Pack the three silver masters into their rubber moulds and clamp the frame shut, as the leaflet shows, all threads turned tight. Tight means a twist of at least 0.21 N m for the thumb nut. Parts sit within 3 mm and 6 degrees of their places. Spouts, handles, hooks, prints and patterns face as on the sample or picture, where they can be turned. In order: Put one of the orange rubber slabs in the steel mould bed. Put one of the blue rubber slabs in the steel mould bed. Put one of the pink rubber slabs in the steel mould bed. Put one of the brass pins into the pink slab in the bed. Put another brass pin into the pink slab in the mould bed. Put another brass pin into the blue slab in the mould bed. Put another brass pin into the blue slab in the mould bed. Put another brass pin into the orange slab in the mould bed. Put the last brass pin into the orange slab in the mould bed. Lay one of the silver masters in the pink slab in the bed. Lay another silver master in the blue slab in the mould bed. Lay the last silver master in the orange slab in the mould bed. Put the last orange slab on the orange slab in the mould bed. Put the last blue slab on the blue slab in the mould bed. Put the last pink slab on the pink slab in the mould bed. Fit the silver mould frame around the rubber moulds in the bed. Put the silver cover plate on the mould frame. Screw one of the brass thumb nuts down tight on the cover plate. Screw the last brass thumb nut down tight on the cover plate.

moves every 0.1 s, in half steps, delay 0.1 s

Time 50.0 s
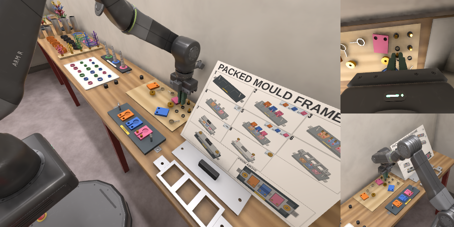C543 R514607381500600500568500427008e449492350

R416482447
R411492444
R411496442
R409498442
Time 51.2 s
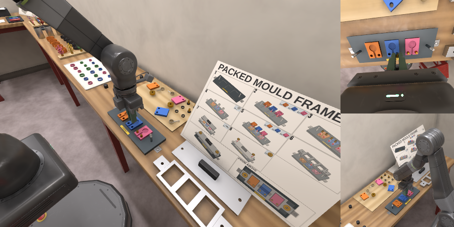C543 R466605351500600500568500427008e422467332

R493514495
R496512498
hold
R500500500
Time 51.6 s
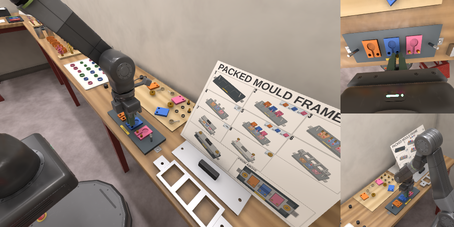C543 R465608350500600500568500427008e424468334

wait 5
R500500500
hold
hold
hold
R500506498
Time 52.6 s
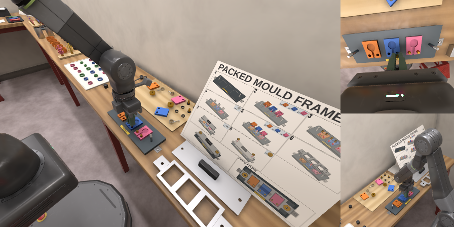C543 R465608350500600500568500427008e424468334

R500512498
R498514498
R498514498
R498518500
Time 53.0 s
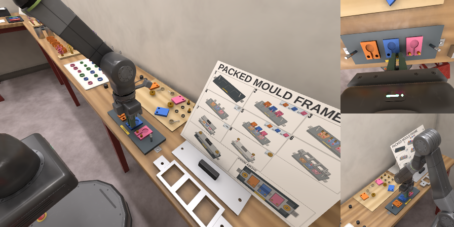C543 R465610350500600500568500427008e425469335

R500516500
R500512500
hold
hold
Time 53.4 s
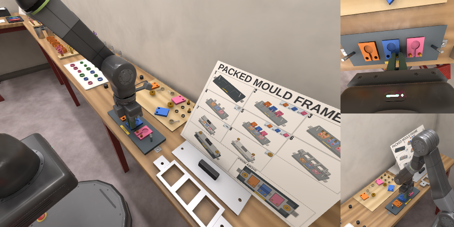C543 R465613350500600500568500427008e427471337

R498502500
R498500500500500500510
R498498498500500500508
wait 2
R500498500
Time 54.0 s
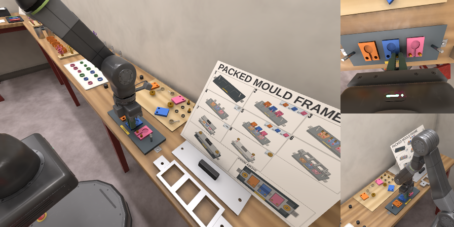C543 R465612350500600500568500427016e427471337

hold
hold
hold
R498490498
R502478500500500500503
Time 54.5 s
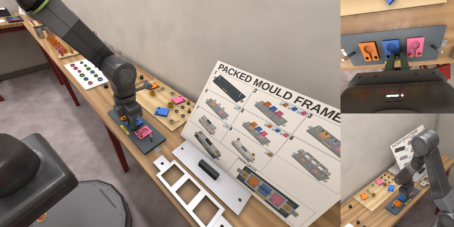C543 R465612350500600500568500427016e427471337

R521462510
R545454521
R568464531
R587478538
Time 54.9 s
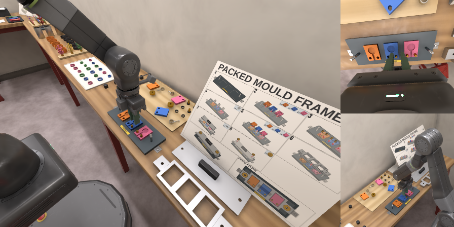C543 R470605352500600500568500427019e425468333

R595488542
R596494544
R595498542
R595498542
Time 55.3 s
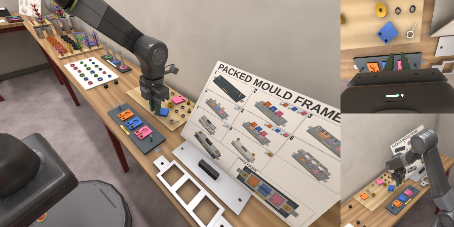C543 R490602361500600499568500427019e434474337

R593498542
R591500540
R581504537
R566506531
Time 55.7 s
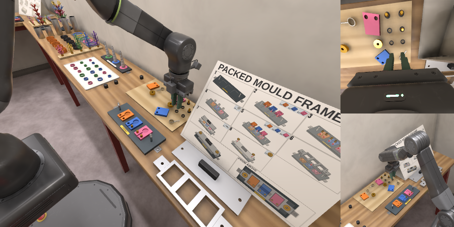C543 R511602371499600499568500427019e446484343

R547506521
R530506513
R517506508
R508508503
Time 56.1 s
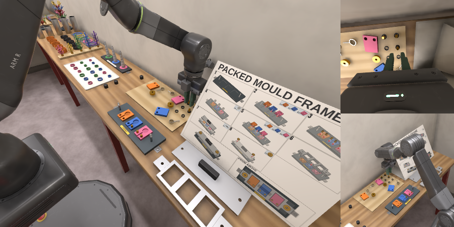C543 R523604376500600499568500427019e453492346

R502508502
hold
hold
hold
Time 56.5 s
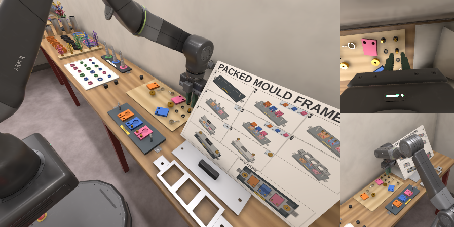C543 R524605377500600500568500427019e454494347

hold
R496514498
R496530498
R498534500
R498528500
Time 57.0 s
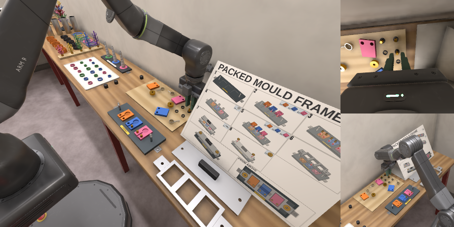C543 R524610377500600500568500427019e455495348

R498514500
hold
R498498498
R498498498500500500481
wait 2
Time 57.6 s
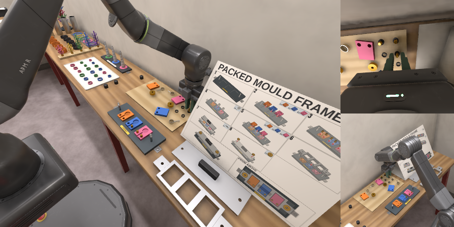C543 R524613376500600500568500427019e456497349

hold
R498500500
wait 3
R498488500
R492474499
